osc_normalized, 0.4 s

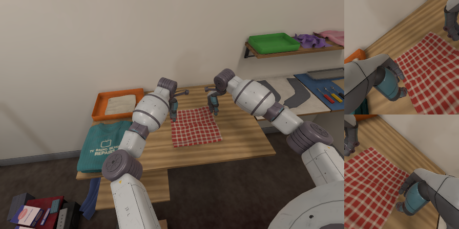R 930 -132 882, -37 -3 -93, 93 4 -37, 27, tips 22 34 153, 30 81 154, 6 81 154. L 933 121 880, -37 3 -93, -92 8 37, 27, tips 21 -35 153, 30 -82 154, 6 -82 154. Base. Camera 179 196 1660, 71 -6 -71, -15 -99 -6

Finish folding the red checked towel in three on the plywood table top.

[-0.087, 0.022, 0.081, 0.008, -0.154, 0.023, 0.56, 0.000, 0.000, 0.000, 0.000, 0.000, 0.000, 0.000, 0.000, 0.000, -0.089, -0.006, 0.087, -0.013, -0.145, -0.013, 0.55, 0.000, 0.000, 0.000, 0.000, 0.000, 0.000, 0.000, 0.000, 0.000, 0.000, 0.000, 0.000]
